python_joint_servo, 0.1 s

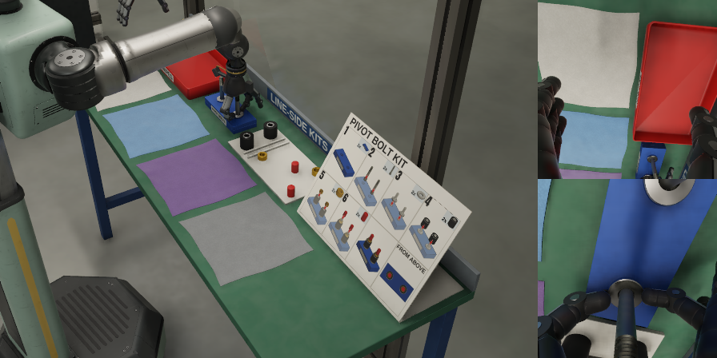R joints 97 14 -122 72 -62 15 140, 620 -120 34, 1 0 -100, 99 16 1, 28, tips 0 -25 129, 23 91 139, 0 21 130, -23 82 143. L joints 121 36 -127 84 -76 27 -58, 597 302 221, -1 0 -100, 98 -20 -1, 126, tips 0 76 145, 23 -74 147, 0 -74 147, -23 -74 147. Torso joints 742. Base. Camera -494 -1448 1224, 52 56 -64, 73 -68 0
right.servo_j([1.689, 0.243, -2.134, 1.249, -1.082, 0.265, 2.449])
right.gripper.move(0.028)
right.move_thumb(0.000, -0.025, 0.129)
right.move_index(0.023, 0.091, 0.139)
right.move_middle(0.000, 0.021, 0.130)
right.move_ring(-0.023, 0.082, 0.143)
left.servo_j([2.119, 0.632, -2.214, 1.474, -1.319, 0.463, -1.015])
left.gripper.move(0.126)
left.move_thumb(0.000, 0.076, 0.145)
left.move_index(0.023, -0.074, 0.147)
left.move_middle(0.000, -0.074, 0.147)
left.move_ring(-0.023, -0.074, 0.147)
torso.move(0.742)
base.move(0.000, 0.000, 0.000)

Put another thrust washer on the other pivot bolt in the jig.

pass
